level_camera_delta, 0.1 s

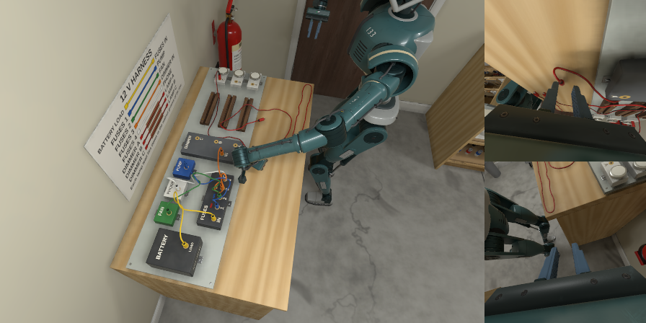R 368 873 1304, -18 79 -59, -95 2 31, 26. L 77 967 617, 35 80 50, -81 -1 58, 26. Base. Camera 1019, 1 85 53, 100 -1 0

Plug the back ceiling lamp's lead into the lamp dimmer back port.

R501500500 L518502516493486503497 B500500500
